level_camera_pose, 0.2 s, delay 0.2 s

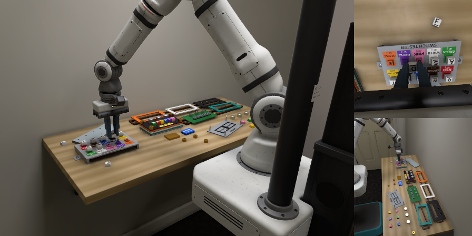R -211 427 903, 0 100 0, -78 1 -62, 17. Camera 498, 1 37 93, 100 -3 0
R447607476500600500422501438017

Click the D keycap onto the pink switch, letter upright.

R443610475500600500421500439000
